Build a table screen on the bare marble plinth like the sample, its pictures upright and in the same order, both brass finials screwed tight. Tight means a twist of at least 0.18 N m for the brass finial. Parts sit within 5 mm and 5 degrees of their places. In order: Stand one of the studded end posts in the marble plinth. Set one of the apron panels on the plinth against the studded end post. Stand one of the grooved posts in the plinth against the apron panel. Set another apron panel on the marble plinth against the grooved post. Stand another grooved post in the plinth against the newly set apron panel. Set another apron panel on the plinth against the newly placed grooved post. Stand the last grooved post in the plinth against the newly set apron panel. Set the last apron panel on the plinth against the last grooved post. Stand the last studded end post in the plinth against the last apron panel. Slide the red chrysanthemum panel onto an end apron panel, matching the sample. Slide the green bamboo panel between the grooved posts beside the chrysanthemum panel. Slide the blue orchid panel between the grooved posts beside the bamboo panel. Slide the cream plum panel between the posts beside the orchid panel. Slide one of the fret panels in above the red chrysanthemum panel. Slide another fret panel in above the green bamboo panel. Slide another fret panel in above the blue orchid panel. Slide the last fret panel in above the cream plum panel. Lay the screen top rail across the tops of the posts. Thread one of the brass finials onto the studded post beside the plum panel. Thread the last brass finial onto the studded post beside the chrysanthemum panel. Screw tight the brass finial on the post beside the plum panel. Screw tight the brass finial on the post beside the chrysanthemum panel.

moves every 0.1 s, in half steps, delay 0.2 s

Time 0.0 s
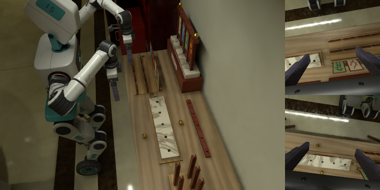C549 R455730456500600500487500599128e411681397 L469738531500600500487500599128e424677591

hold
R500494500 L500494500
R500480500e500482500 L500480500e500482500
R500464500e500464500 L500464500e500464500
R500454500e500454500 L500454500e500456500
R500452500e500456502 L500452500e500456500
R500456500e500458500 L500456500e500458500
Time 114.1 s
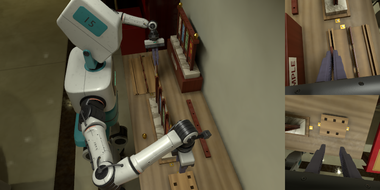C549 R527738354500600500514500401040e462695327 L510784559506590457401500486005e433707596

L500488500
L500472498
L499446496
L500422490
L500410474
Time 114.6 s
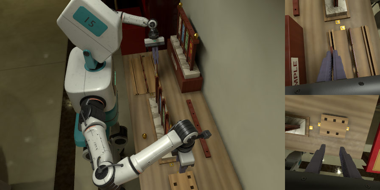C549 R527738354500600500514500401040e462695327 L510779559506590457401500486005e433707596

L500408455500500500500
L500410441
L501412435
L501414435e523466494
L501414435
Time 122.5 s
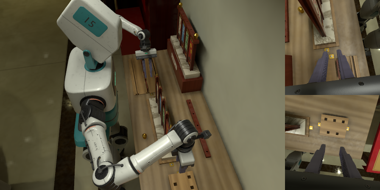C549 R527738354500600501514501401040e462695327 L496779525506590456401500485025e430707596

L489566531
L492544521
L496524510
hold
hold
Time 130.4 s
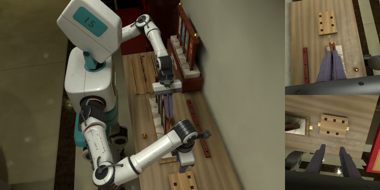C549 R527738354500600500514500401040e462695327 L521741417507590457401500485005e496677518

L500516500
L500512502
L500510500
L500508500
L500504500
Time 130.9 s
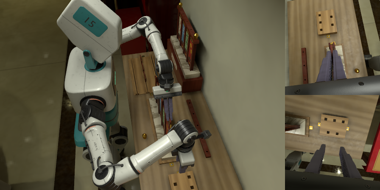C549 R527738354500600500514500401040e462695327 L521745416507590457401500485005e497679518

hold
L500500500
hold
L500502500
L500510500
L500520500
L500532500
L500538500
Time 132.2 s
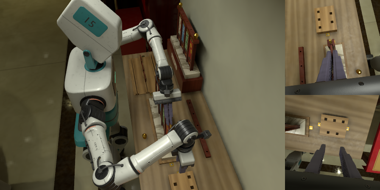C549 R527738354500600500514500401040e462695327 L521754416507590457401500485005e498682518

L500502500500500500517
hold
hold
hold
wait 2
L500496500
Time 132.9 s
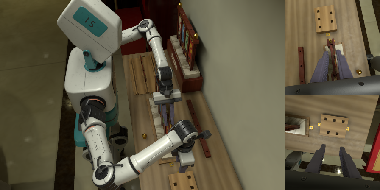C549 R527738354500600500514500401040e462695327 L521755416507590457401500485022e498682518

L500486500
L500470502
L499442506
L498422514
L491430543
L485452575
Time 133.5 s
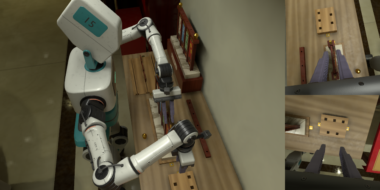C549 R527738354500600500514500401040e462695327 L521745417507590457401500485022e496677520

L479478598
L477494608
L475502609e468502602
L475504609e461504599
L475504609e455512598
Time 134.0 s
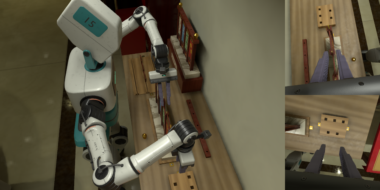C549 R527738354500600501514501401040e462695327 L516737440507590456401501485022e490674545

L475504611e449522595
L477504612e442526591
L477504612e434528586
L475504611e427532581
L475506611e422536574
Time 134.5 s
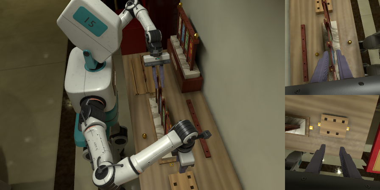C549 R527738354500600501514501401040e462695327 L510737470507590456401501485022e474680572

L475508609
L475510609502502502503
L476524605
L476542601
L478562592
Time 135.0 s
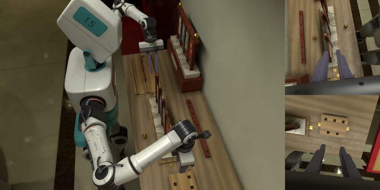C549 R527738354500600501514501401040e462695327 L504739500507589456401501486022e452692590

L480574582
L481582574
L480586572
L480586570
L482584570
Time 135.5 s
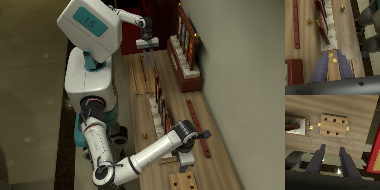C549 R527738354500600501514501401040e462695327 L499755521506590456401500486025e435704596

L482584570
L482586570
L482586570
L482584570
L483578566e481508495
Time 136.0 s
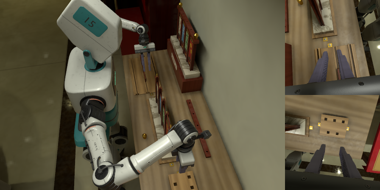C549 R527738354500600501514501401040e462695327 L494778540506590456401500486025e420710596

L484570558e487508496
L491550543
L496532526
L496516511
hold
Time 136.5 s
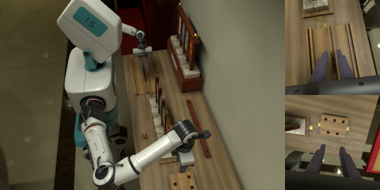C549 R527738354500600500514500401040e462695327 L489799557506590456401500486025e416712596

hold
hold
L500510500
L500522500
L500538500
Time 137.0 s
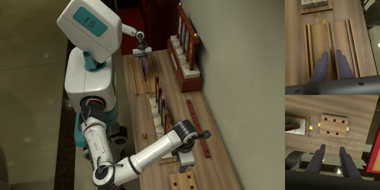C549 R527738354500600500514500401040e462695327 L489800558506590457401500486025e416712596

L500548500
L500542500
L500528500
L498514500
L500504500502500498500
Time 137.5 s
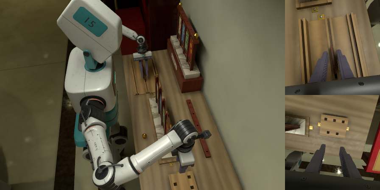C549 R527738354500600500514500401040e462695327 L489810558506590457401500486025e420712596

L500500500
hold
L500500500500500500475
hold
hold
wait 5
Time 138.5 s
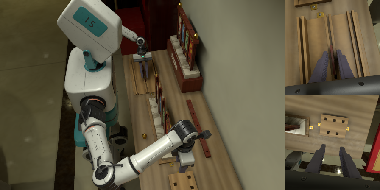C549 R527738354500600500514500401040e462695327 L489811558507590457401501486025e421712596

hold
hold
L500498500
L500486500
L502470498
L503446496
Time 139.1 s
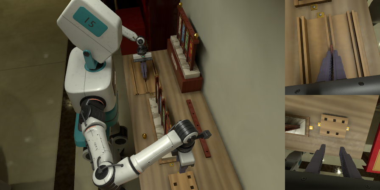C549 R527738354500600500514500401040e462695327 L489810558507590457401501486005e420712596

L502422490
L506408475
L513406460
L519408448
L520410441498500502500
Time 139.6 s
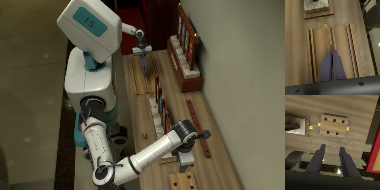C549 R527738354500600500514500401040e462695327 L491790553507590458401501486005e414712596

L521410439
L521410439
L521412439
L520412441
L520412441
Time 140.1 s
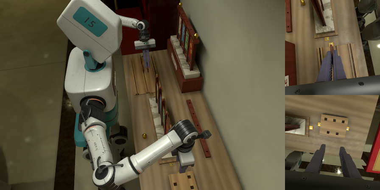C549 R527738354500600500514500401040e462695327 L496767538507590458401500485005e421710596

L521412439e562468494
L523412439e564458491
L523414437e567454485
L523426427e570454480
L523444415e574452472
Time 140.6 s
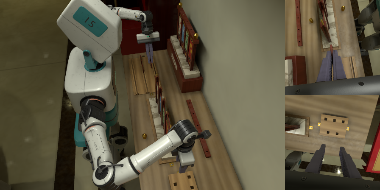C549 R527738354500600500514500401040e462695327 L502741520506590458401500486005e441699594

L523468402e577454465
L524488397e578460459
L523498392e578462450
L523502392
L525504393
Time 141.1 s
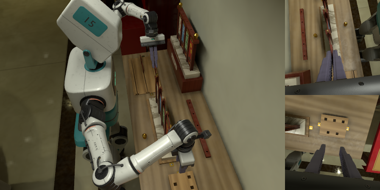C549 R527738354500600500514500401040e462695327 L507733493506590458401500486005e463687583

L525504393
L524502395
L522502394e559474419
L524502395e553474414
L524504397
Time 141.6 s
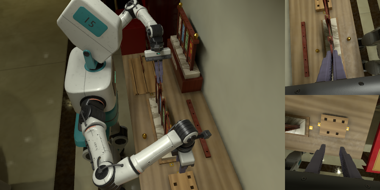C549 R527738354500600500514500401040e462695327 L513733464506590458401499486005e482679562

L520514410
L516522430
L512524453
L507522473
L504512489
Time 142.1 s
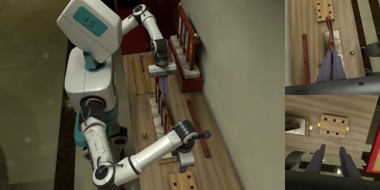C549 R527738354500600500514500401040e462695327 L517737442506590457401500486005e492677543

hold
L500500500
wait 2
L501506494
L500514490
L499522492
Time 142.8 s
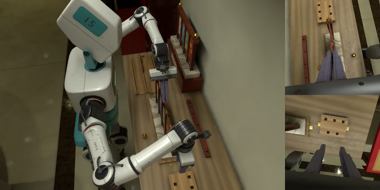C549 R527738354500600500514500401040e462695327 L518739440506590457401500486005e493678542

L501522496
L500518500
L500512500
L500508500
L500508500
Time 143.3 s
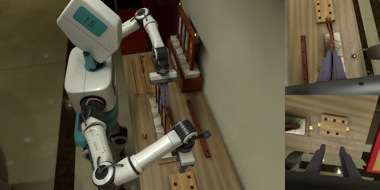C549 R527738354500600500514500401040e462695327 L517744439506590457401500486005e494680540

hold
hold
hold
L500510500
L500522500
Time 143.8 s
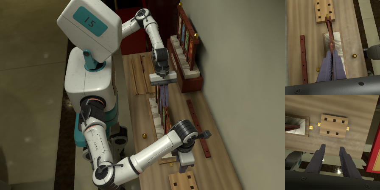C549 R527738354500600500514500401040e462695327 L518745439506590457401500486005e494680540

L500534500
L500538500
L500530500
L500520500e500500498
L500510500
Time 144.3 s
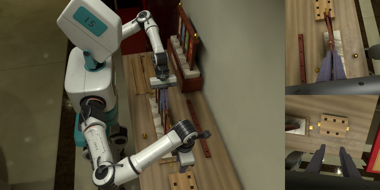C549 R527738354500600500514500401040e462695327 L518753439506590457401500486005e496684540

hold
L500502500
hold
L500502500500500500517
hold
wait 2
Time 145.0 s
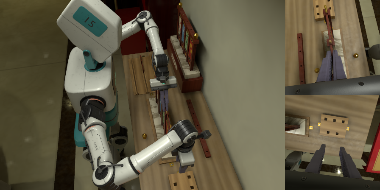C549 R527738354500600500514500401040e462695327 L518755439506590457401500486005e496683540

L500500500
hold
L500496500
L500486500
L502472502
L501444506
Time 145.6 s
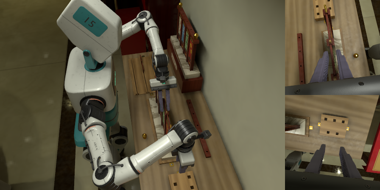C549 R527738354500600500514500401040e462695327 L517754439506590457401500486022e495683540

L498424512
L489430539
L482450570
L478476594
L476494603
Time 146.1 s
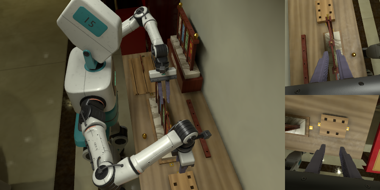C549 R527738354500600501514501401040e462695327 L516739445507590457401500485022e490678549

L476502605e444516592
L474506605e436520588
L474506607e431526584
L474504607
L474504607
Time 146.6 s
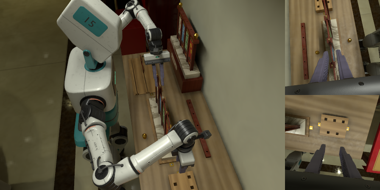C549 R527738354500600501514501401040e462695327 L510737473507590456401501485022e474683574

L474506607502500500503
L476514605
L476524603
L477538600
L478550596
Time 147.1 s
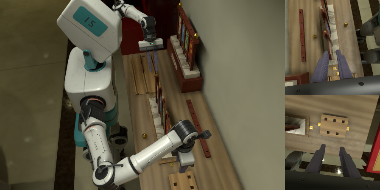C549 R527738354500600501514501401040e462695327 L503739502508590457401501485022e451695591

L479560590
L481568586
L482570584
L482568582
L480568582
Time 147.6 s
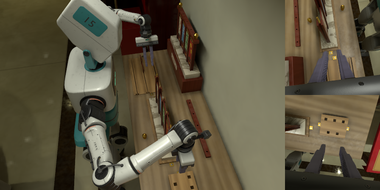C549 R527738354500600501514501401040e462695327 L498755527507590457401501485025e429707596

L480570582
L482570584e454516494
Re498496500 L482568584e462516496
L482568582e470512495
L482568582e479508494
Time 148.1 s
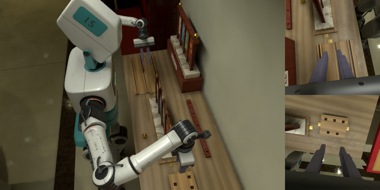C549 R527738354500600501514501401040e462695327 L493774550507590457401500485025e414712596

L480570584
L482566582
L481564576
L486556569
L489540551
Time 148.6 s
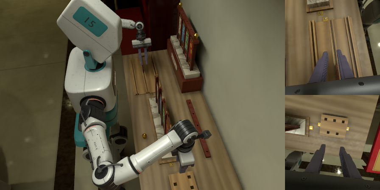C549 R527738354500600500514500401040e461695327 L488790570507590457401500485025e411713595

L493524529
L498512514
hold
hold
hold
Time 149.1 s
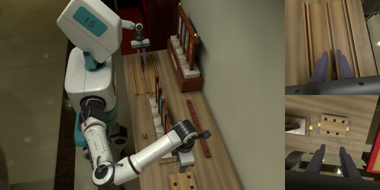C549 R527738354500600500514500401040e461695327 L486800582507590457401501485025e413712595

L500510500
L498522500
L498538500
L500548500
L500542500
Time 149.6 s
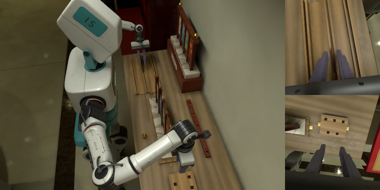C549 R527738354500600500514500401040e462695327 L485805582507590457401501485025e414712596

L500528500
L500514500500500500500
hold
hold
hold
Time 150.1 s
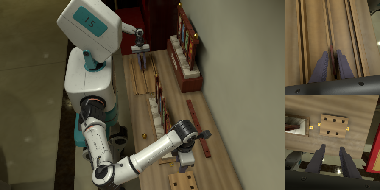C549 R527738354500600500514500401040e462695327 L485811582507590457401500485025e418712596

L502500500500500500475
hold
L500500500
hold
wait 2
L500494500
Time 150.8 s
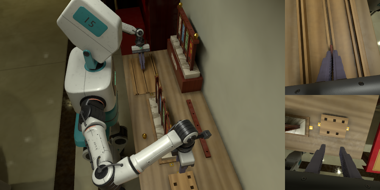C549 R527738354500600500514500401040e462695327 L486811582506590457401500485005e418712596

L500482500
L500460498
L501436492
L506420479
L511416459
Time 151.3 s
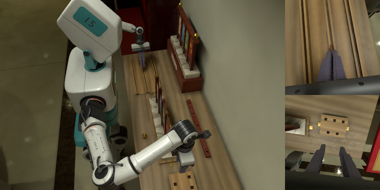C549 R527738354500600500514500401040e462695327 L486805581507590457401500485005e416712596

L516418442
L520424430
L521428426
L521428424
L521428423
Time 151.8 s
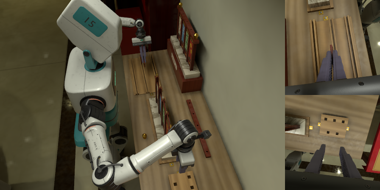C549 R527738354500600500514500401040e462695327 L490781565507590458401500485005e411711595

L519428422
L521428424
L521428426
L521428424
L521428424
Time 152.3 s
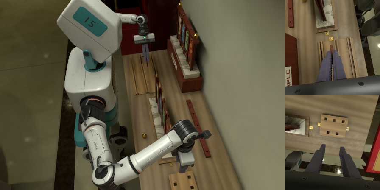C549 R527738354500600500514500401040e462695327 L495763547507590458401500485005e417710596

L521430424
L521430424e564464493
L521430424e569458489
L521430423e572458484
L521446414e575460478
